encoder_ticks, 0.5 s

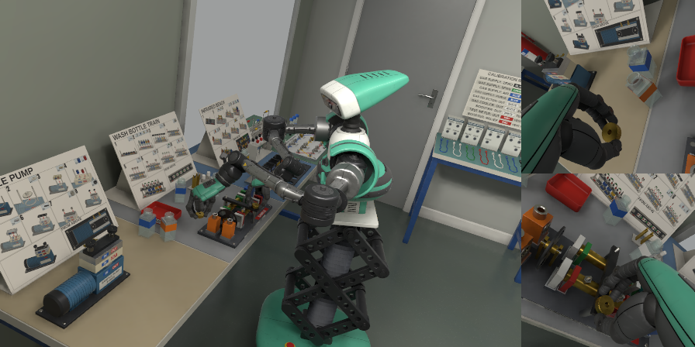R joints 91 -4 -95 109 54 -113 129, 336 119 96, 1 -1 -100, 94 -35 1, 24, tips 15 28 124, 24 68 126, 5 67 124, -10 41 57, -22 42 51. L joints 102 77 -96 121 53 -78 78, 501 332 136, 0 0 -100, -87 -49 0, 18, tips 15 -29 124, 23 -63 125, 6 -63 125, -10 -43 56, -22 -42 51. Torso joints 227. Base. Camera 256 1543 882, 5 -91 -42, -98 -14 17
3087,1999,966,3291,2659,757,3512,24,15,28,124,24,68,126,5,67,124,-10,41,57,-22,42,51,3207,2924,958,3424,2653,1157,2936,18,15,-29,124,23,-63,125,6,-63,125,-10,-43,56,-22,-42,51,227,0,0,2048

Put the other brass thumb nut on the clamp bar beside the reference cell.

3192,2215,901,3468,2595,1201,3017,24,15,28,124,24,68,126,6,66,124,-10,41,56,-21,41,51,3209,2924,959,3425,2654,1155,2934,3,17,-52,116,22,-49,120,6,-53,121,-11,-43,56,-22,-42,50,225,0,0,2048
